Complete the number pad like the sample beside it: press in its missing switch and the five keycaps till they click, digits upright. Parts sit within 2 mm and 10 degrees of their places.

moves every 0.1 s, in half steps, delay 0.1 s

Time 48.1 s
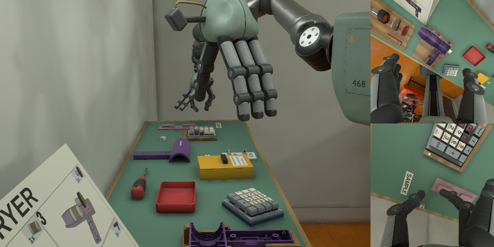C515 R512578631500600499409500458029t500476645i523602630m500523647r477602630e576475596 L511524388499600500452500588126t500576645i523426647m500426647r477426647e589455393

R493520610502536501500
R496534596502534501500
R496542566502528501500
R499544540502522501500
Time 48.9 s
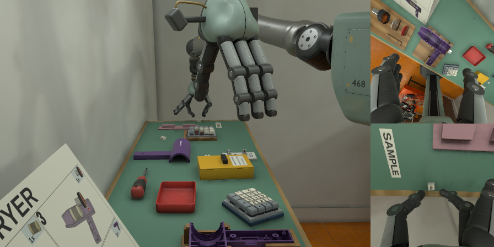C515 R510591657500600500400500493029t500476645i523602630m500523647r477602630e557497597 L511524388499600500452500588126t500576645i523426647m500426647r477426647e589455393

R503500499
hold
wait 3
R505496498
hold
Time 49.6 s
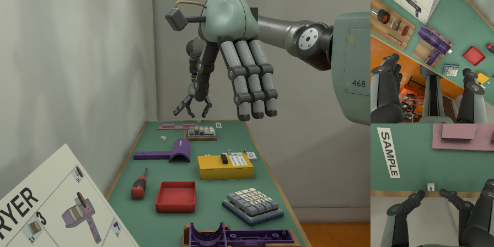C515 R510591657500600500400500493029t500476645i523602630m500523647r477602630e557498597 L511524388499600500452500588126t500576645i523426647m500426647r477426647e589455393

hold
hold
R506508496500504500500t500504500m500497500
R507516492500506500500t500506500m500495500
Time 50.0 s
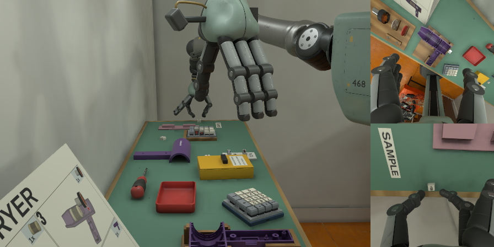C515 R510591657500600500400500494029t500476645i523602630m500523647r477602630e557497597 L511524388499600500452500588126t500576645i523426647m500426647r477426647e589455393

R505518491500504500500
R504516495t500506500m500495500
R505512498t500506500m500495500
R503506499t500505500m500495500
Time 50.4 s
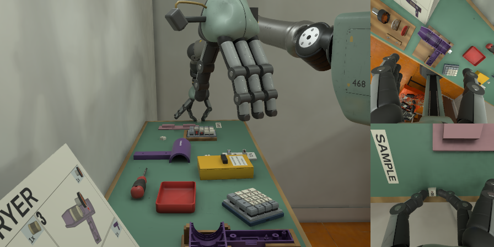C515 R511595656500600500400500496018t500482645i523602630m500518647r477602630e558499598 L511524388499600500452500588126t500576645i523426647m500426647r477426647e589455393

Rt500505500m500495500
Rt500501500m500499500
Rt500502499i500499500m500498499r500499500
Ri500499501r500499501
Ri500498501r500498501
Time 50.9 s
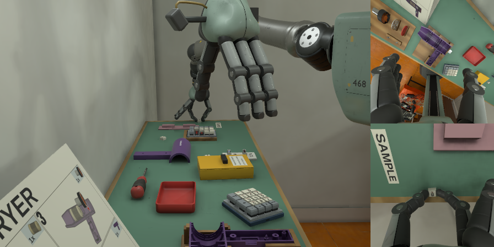C515 R511595656500600500400500496013t500484645i523602630m500515647r477602630e558499598 L511524388499600500452500588126t500576645i523426647m500426647r477426647e589455393

Ri500497503r500497503
R501502498
R501494498
R501482498i500500499r500500499
R501462496499490502500
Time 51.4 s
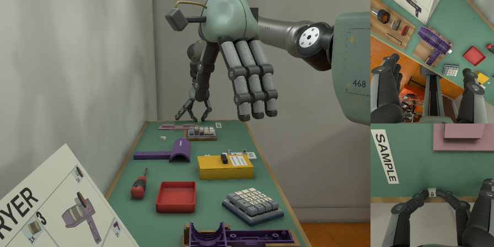C515 R511595656500600500400500496013t500484645i523599633m500515647r477599633e558499598 L511524388499600500452500588126t500576645i523426647m500426647r477426647e589455393

R505446487500478500500
R504434463500466500500
R500430439499454502500
R498442410499442502500
